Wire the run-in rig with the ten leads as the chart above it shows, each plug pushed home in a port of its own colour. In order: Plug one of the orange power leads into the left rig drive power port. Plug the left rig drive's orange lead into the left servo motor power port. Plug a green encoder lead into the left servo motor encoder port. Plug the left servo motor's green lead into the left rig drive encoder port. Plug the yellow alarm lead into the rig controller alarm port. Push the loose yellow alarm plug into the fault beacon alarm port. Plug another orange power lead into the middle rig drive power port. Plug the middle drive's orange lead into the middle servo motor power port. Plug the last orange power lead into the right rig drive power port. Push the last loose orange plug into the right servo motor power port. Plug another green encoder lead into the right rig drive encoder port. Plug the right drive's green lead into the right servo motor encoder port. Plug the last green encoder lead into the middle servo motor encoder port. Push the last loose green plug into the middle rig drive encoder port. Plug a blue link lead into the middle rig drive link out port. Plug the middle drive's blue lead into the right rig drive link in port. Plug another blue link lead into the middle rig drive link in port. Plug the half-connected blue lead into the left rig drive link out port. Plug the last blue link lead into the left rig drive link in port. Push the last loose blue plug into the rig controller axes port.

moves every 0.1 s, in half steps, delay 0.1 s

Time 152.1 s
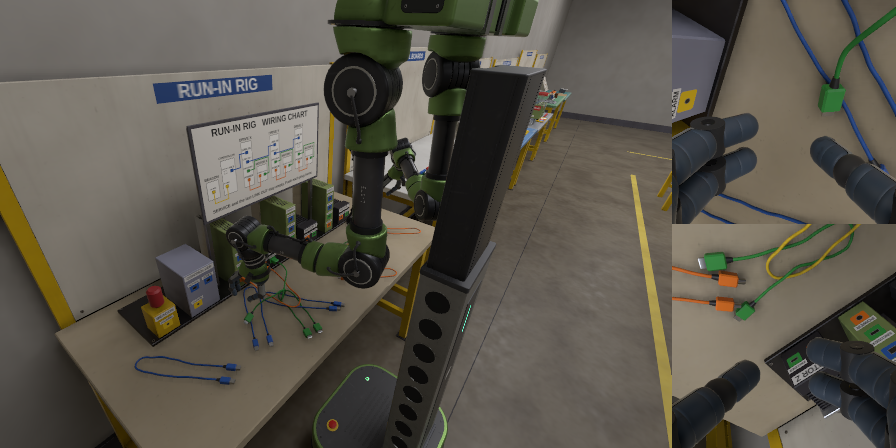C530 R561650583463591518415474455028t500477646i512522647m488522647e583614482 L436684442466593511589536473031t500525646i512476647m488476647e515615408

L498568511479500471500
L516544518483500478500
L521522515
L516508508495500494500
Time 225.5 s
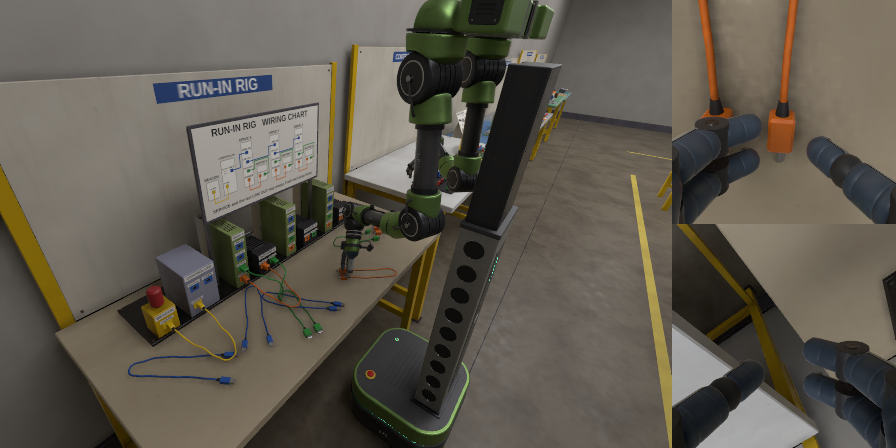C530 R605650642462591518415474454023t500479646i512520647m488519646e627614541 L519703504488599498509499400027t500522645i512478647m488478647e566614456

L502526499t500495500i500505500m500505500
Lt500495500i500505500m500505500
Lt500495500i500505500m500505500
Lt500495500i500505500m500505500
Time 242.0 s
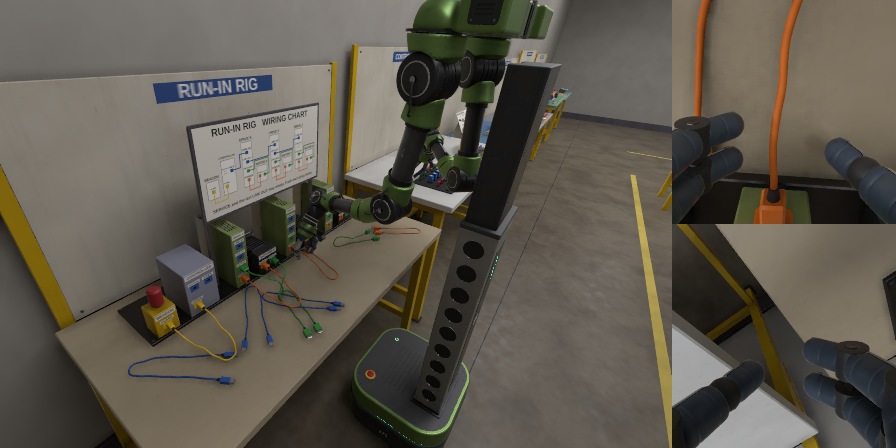C530 R605650642462591518415474454023t500479646i512520647m488519646e627614541 L476695528490599507440500420048t500533646i512468647m488468647e549615478

L519466549500492500500
L524480569500488500500
L526492575500488500500
L524496569500488500500
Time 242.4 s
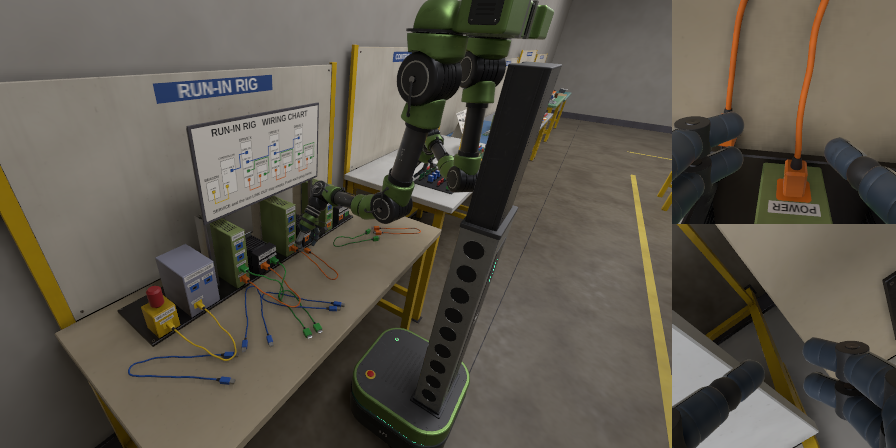C530 R605650642462591518415474454023t500479646i512520647m488519646e627614541 L479690535490599507443500418048t500533646i512468647m488468647e547614482

L516498545
L511498524
hold
L503498500
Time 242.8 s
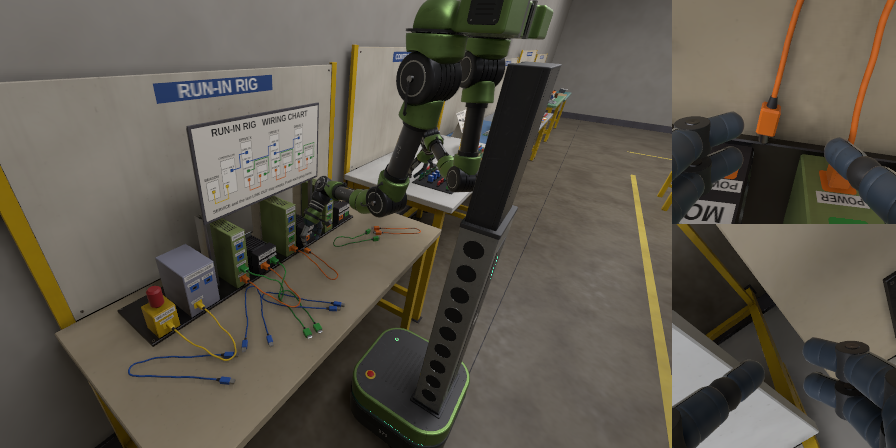C530 R605650642462591518415474454023t500479646i512520647m488519646e627614541 L481690543489599506447500415048t500533646i512468647m488468647e545613486

hold
hold
L495512506500510500500t500496500i500504500m500504500
L489526516500518500500t500492500i500507500m500507500
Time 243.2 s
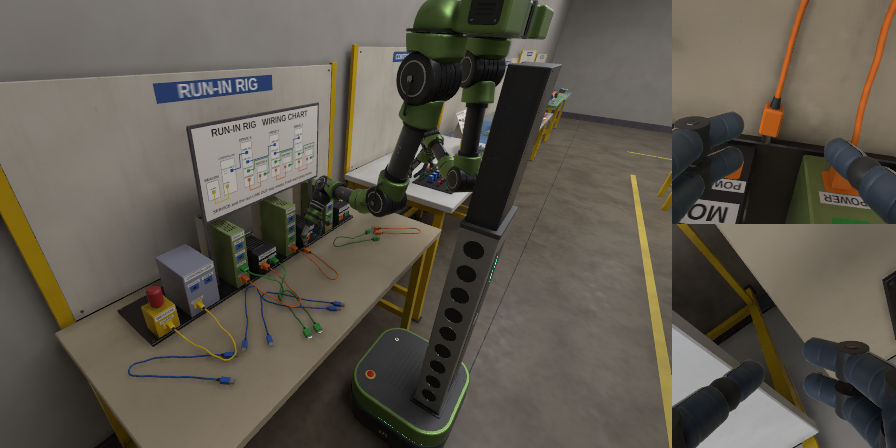C530 R605650642462591518415474454023t500479646i512520647m488519646e627614541 L481690543490599506447500415048t500533646i512468647m488468647e545613486

L487538522502526499500t500495499i500504499m500504499
L488544521502526499500t500497500i500503500m500502500
L491544514502520499500t500495500i500505500m500505500
L496544508m500504500
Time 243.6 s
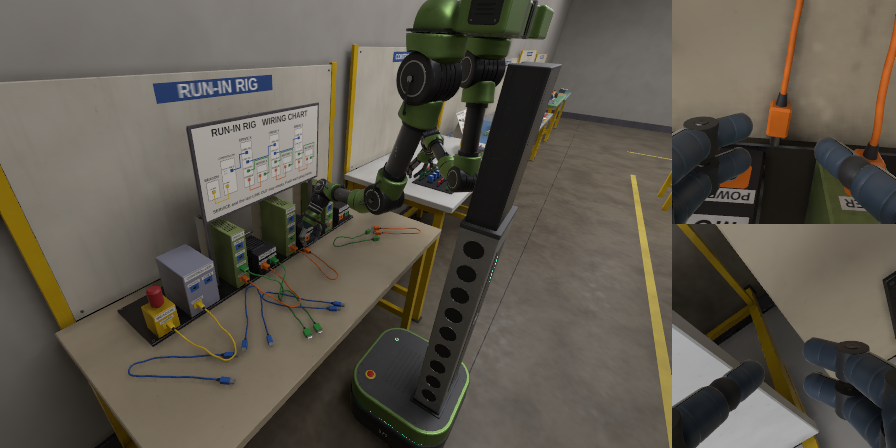C530 R605650642462591518415474454023t500479646i512520647m488519646e627614541 L479696546491599508437501423037t500527645i512473646m488473646e543612489

L498542501i500504500m500504500
L502542499t500495498i500504499m500503499
L502538499t500489497i500509498m500508498
L502534499t500499500i500501500m500501500
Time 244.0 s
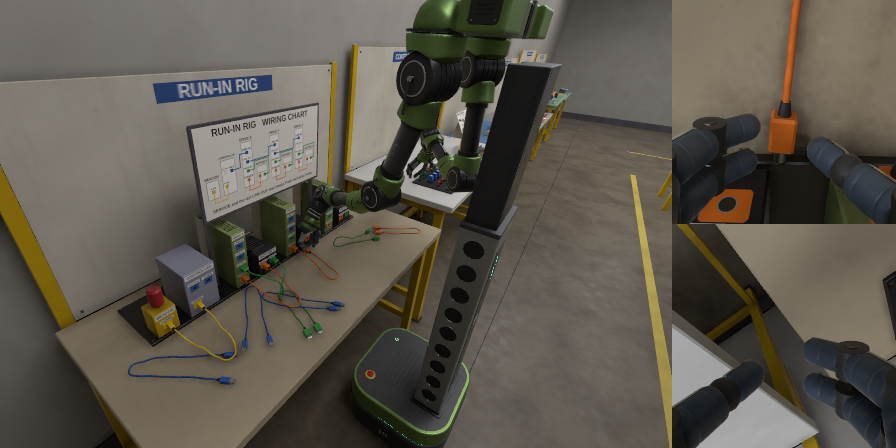C530 R605650642462591518415474454023t500479646i512520647m488519646e627614541 L479703547492599508434501425025t500521644i512479646m488478646e541611492

L502526499t500496499i500503499m500503499
Lt500500502i500502501m500502501
hold
Lt500499501i500503501
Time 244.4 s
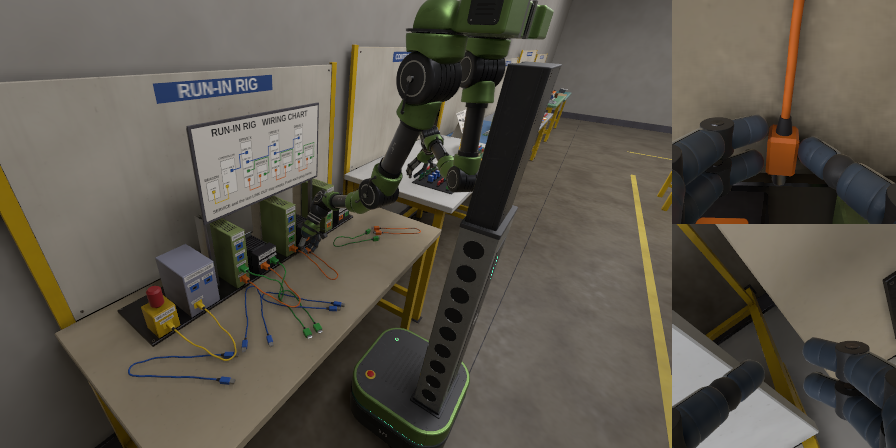C530 R605650642462591518415474454023t500479646i512520647m488519646e627614541 L479707547492599508434501425017t500517645i512483646m488482646e540610494

L500500497t500496501i500501501m500503501
Lt500500501i500499500m500504500
Lt500501500m500501500
Lt500493497i500506498m500504498
Lt500486494i500511497m500508497
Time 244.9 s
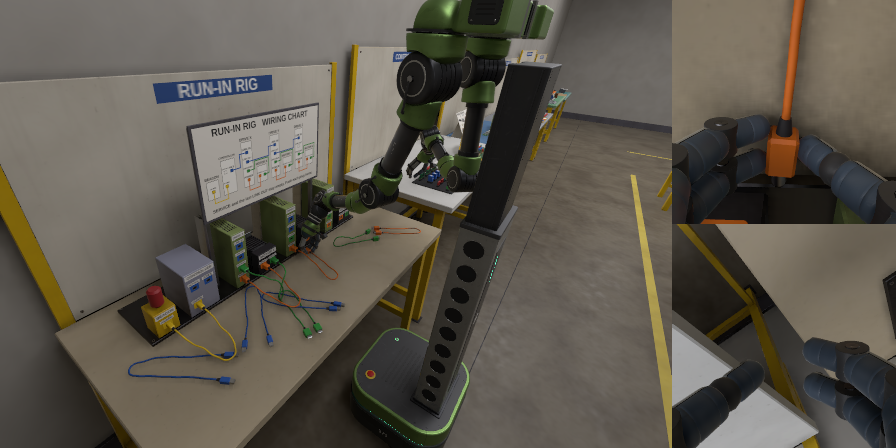C530 R605650642462591518415474454023t500479646i512520647m488519646e627614541 L479707547492599509434501425016t500517646i512483646m488483647e540610494

L502498499t500482492i500514495m500512495
L506482495i500514495
L511464492t500485493m500513495
L518448491t500490496i500510497m500509497
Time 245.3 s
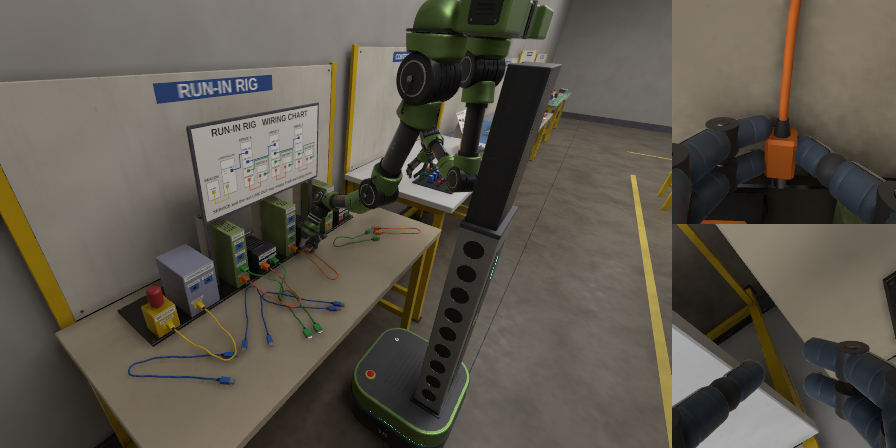C530 R605650642462591518415474454023t500479646i512520647m488519646e627614541 L479706547492599508434501425012t500513644i512484646m488484646e541611492

L526442491
L542434493500494500500i500511496
L556434496500490500500t500488495i500513495m500511496
L559466506500488500500t500486494i500514495m500512496
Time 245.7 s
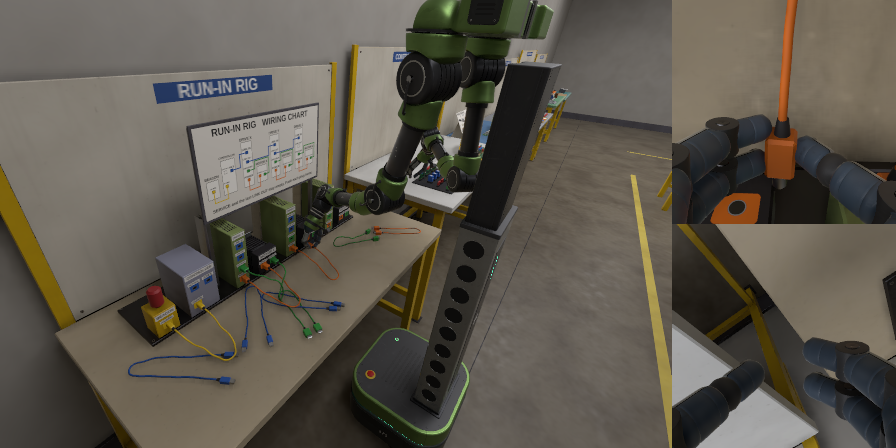C530 R605650642462591518415474454023t500479646i512520647m488519646e627614541 L484697546491599508435501424012t500514645i512484646m488484646e547613486

L549506519500488500500
L517526530
L488524534t500490496i500510496m500508497
L477512527i500511496m500509497
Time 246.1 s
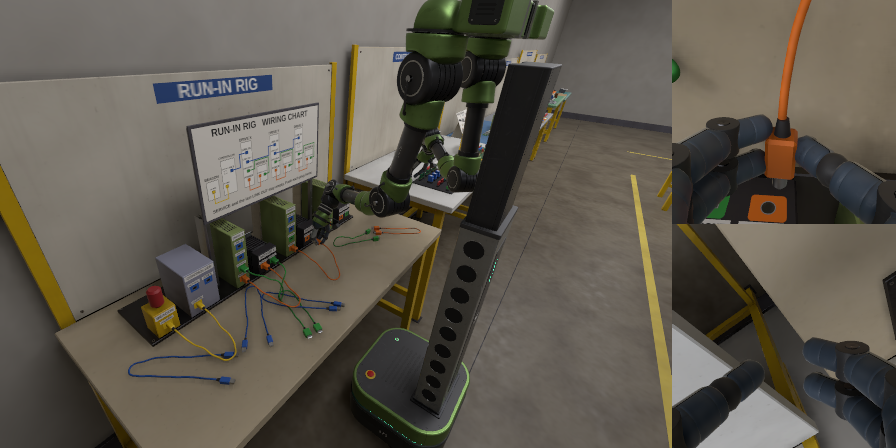C530 R605650642462591518415474454023t500479646i512520647m488519646e627614541 L490696549490599508440501420012t500514645i512484646m488484646e546612489

Li500510496
hold
hold
hold
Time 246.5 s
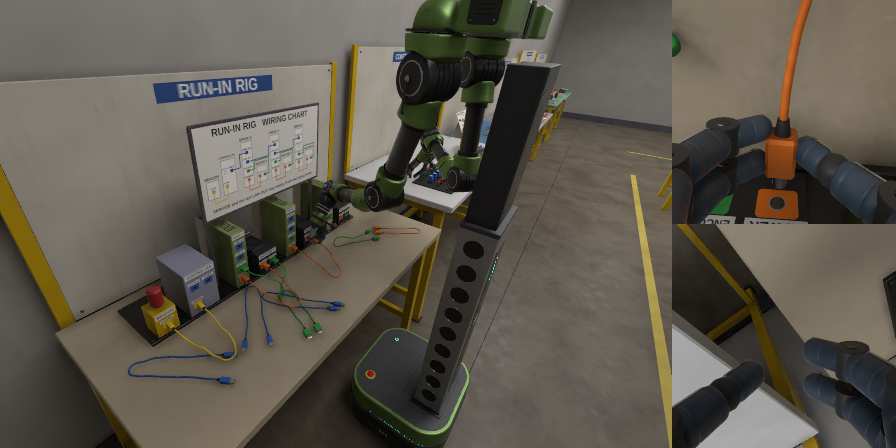C530 R605650642462591518415474454023t500479646i512520647m488519646e627614541 L487697552491599508440501420012t500514645i512484646m488484646e545612491

hold
L494500502502502496500
L488500507504504492500
L482500509506506491500
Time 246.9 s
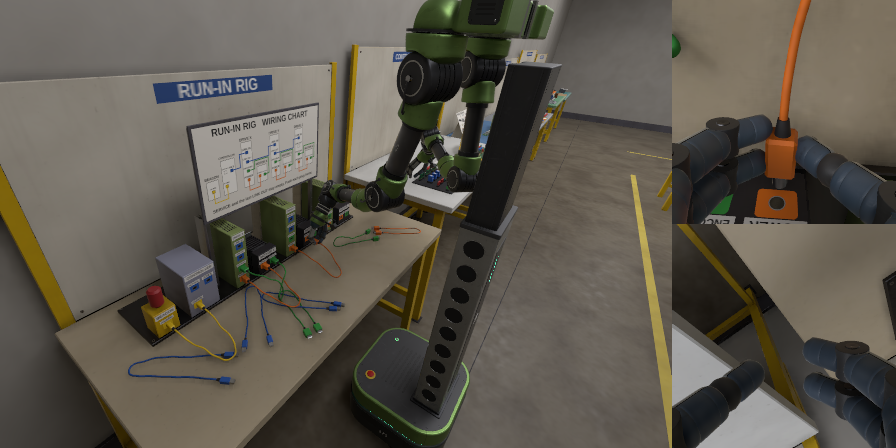C530 R605650642462591518415474454023t500479646i512520647m488519646e627614541 L487697552492599508439502420012t500514645i512484646m488484646e544611492

L482500509506504491500
L484500509
L486498508
L486498508
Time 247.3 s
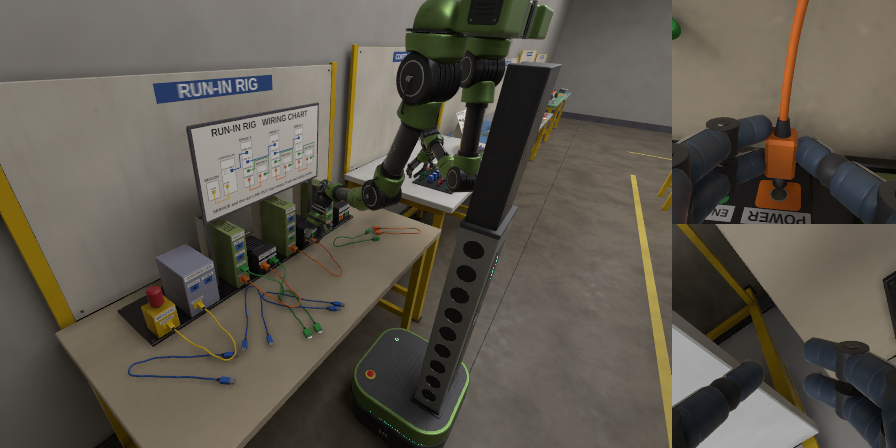C530 R605650642462591518415474454023t500479646i512520647m488519646e627614541 L484698553496599511438506422012t500514645i512484646m488484646e542610494

L486498508
L487498510
L489498508
L492498506i500511496
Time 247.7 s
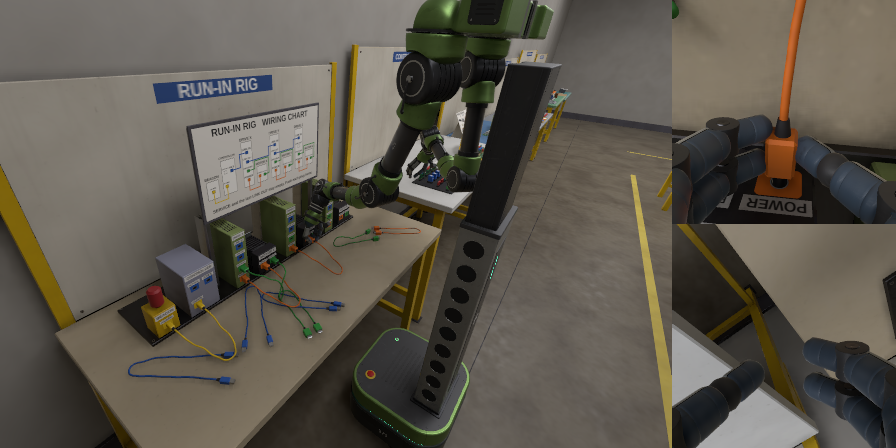C530 R605650642462591518415474454023t500479646i512520647m488519646e627614541 L482698555497599511438507422012t500514645i512484646m488484646e540609496

Lt500488495i500512496m500511496
L494498505t500486494i500514495m500512495
Lm500513495
hold
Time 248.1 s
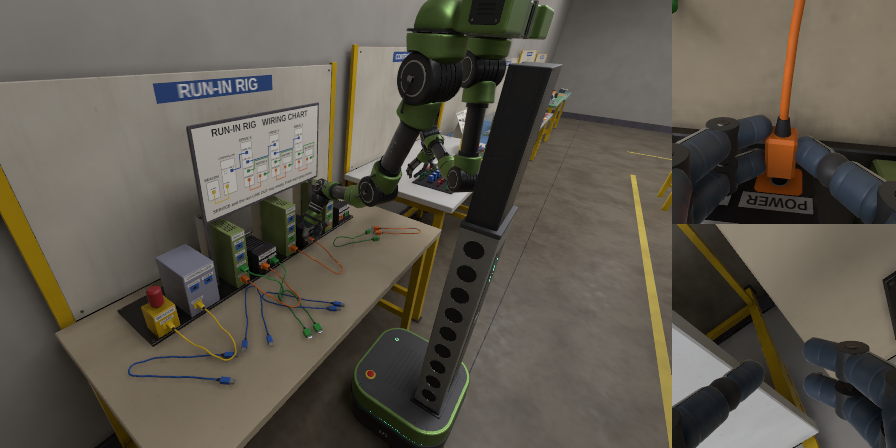C530 R605650642462591518415474454023t500479646i512520647m488519646e627614541 L482698555497599511438506422012t500514645i512484646m488484646e539609497

hold
hold
L492496506
L486498511
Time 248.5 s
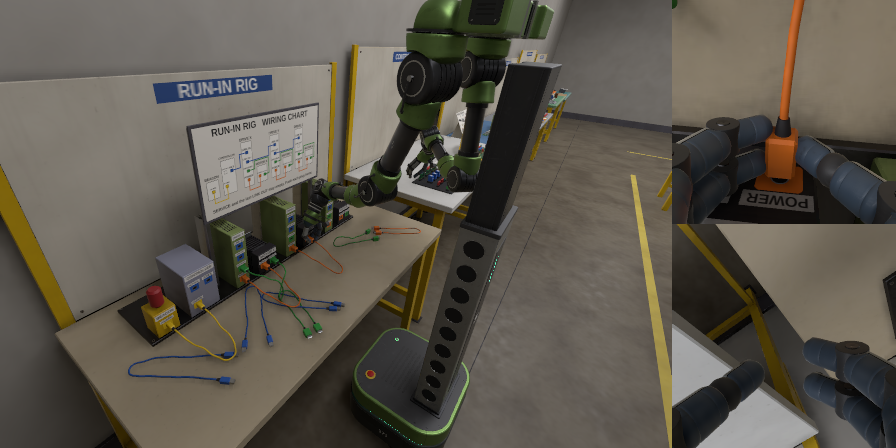C530 R605650642462591518415474454023t500479646i512520647m488519646e627614541 L482698555497599511438506422012t500514645i512485646m488484646e539609497

L481498514
L479496515
L481496514
Lt500485493m500512496
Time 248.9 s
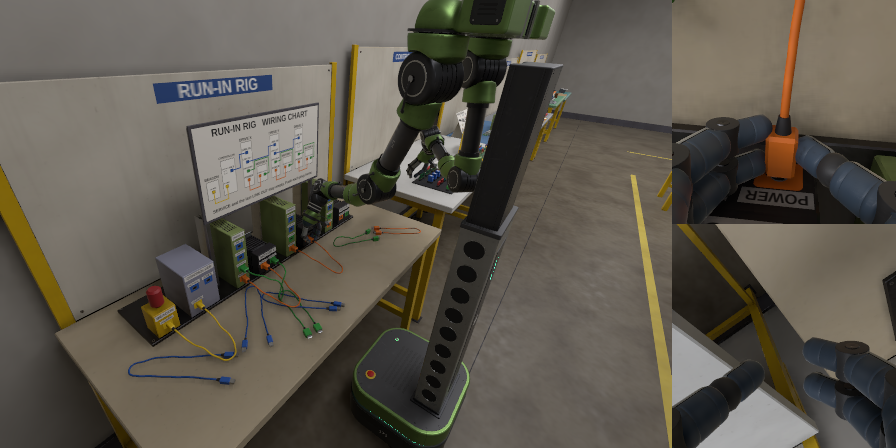C530 R605650642462591518415474454023t500479646i512520647m488519646e627614541 L480698556497599510438506422012t500514645i512484646m488484646e537608499

L492498506
L502496499
L505496496
L508496494
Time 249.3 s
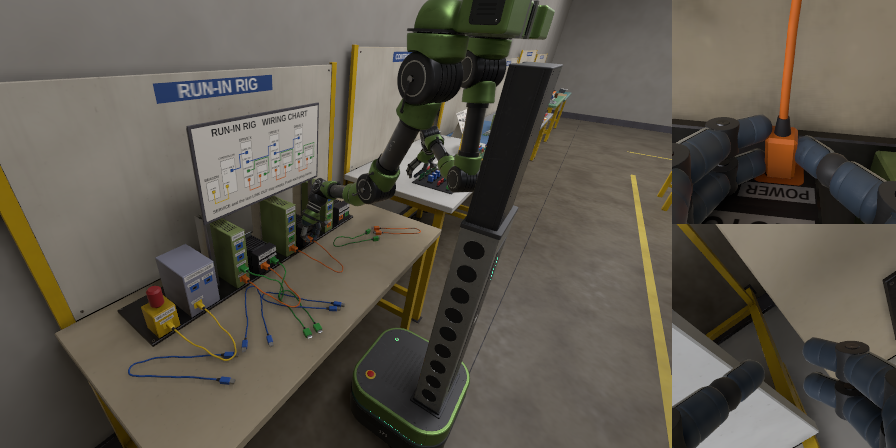C530 R605650642462591518415474454023t500479646i512520647m488519646e627614541 L480698556497599511438507422012t500514644i512484646m488484646e538608498

L508498494
hold
Lt500487495i500512496m500511496
Lt500485493i500513495m500512495
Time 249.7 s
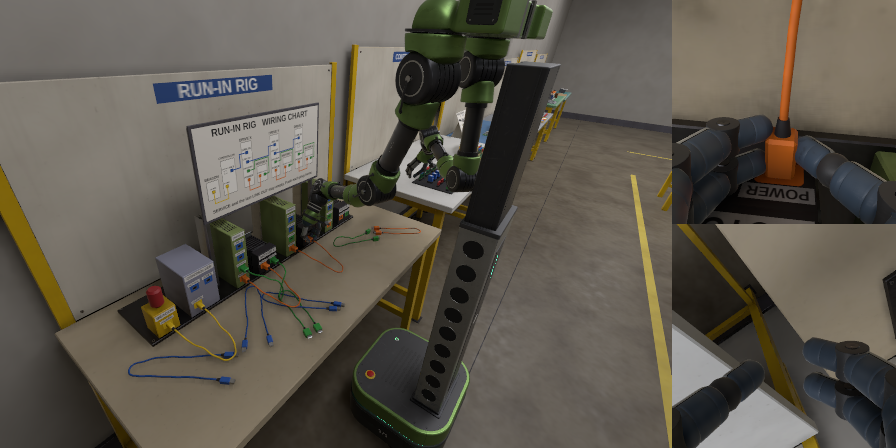C530 R604650642462591518415474454023t500479646i512520647m488519646e627614541 L481698556496599511438507422012t500514644i512485646m488484646e539609497

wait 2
L503498498t500488495i500510496m500509496
L502496499t500496499i500503499m500503499
Lt500501500i500499500m500499500
Lt500502500i500498500m500498500
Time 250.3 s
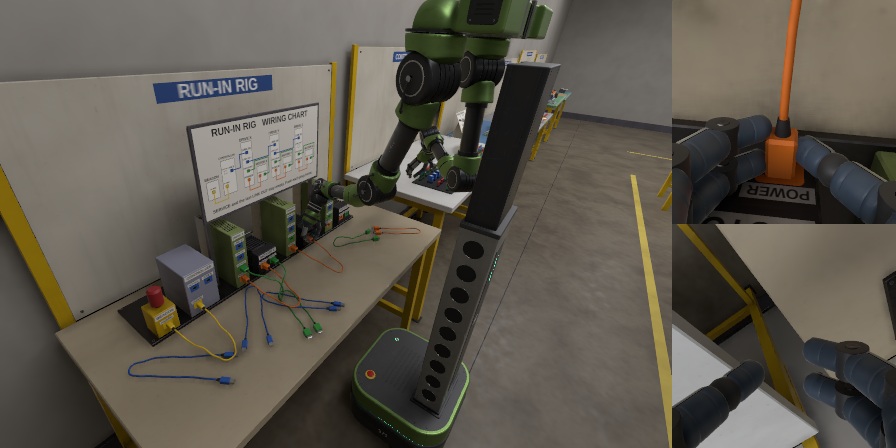C530 R605650642462591518415474454023t500479646i512520647m488519646e627614541 L481697556496599511438507422014t500515645i512484647m488483646e539609497

L500498497t500503500i500497500m500497500
Lt500503500i500497500m500497500
Lm500498500
Lt500503500
